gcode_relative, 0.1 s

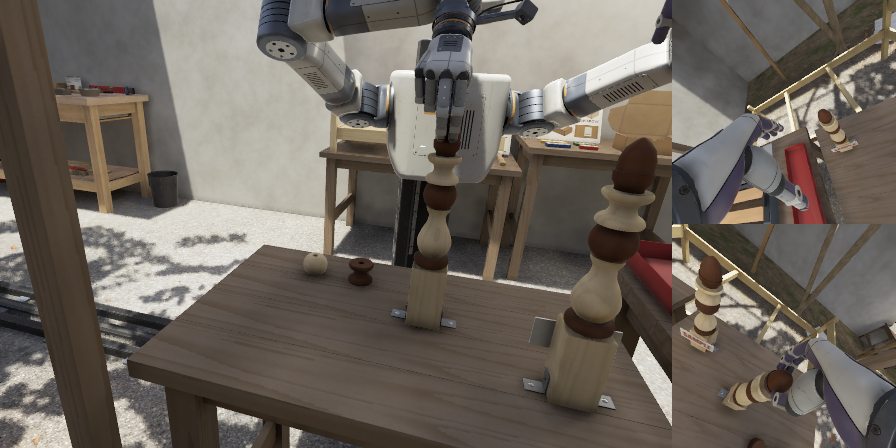R 545 -78 1054, -1 2 -100, 97 -24 -1, 29, tips 15 25 124, 24 69 125, 6 69 124, -10 40 57, -21 40 52. L 589 195 1196, 0 0 -100, -100 0 0, 96, tips 15 12 123, 21 -106 124, 4 -106 125, -13 -107 122, -28 -104 102. Base. Camera 1185 -204 1131, -93 -6 -35, -8 100 4

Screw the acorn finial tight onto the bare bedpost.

T1 G91 G1 X-0.1 Y0.4 Z-1.2 A0.4 B0.0 C1.9 S29.3
T1 M100 (thumb) -0.1 -5.1 0.0
T1 M100 (index) 0.0 4.1 -0.1
T1 M100 (middle) 0.0 3.1 0.0
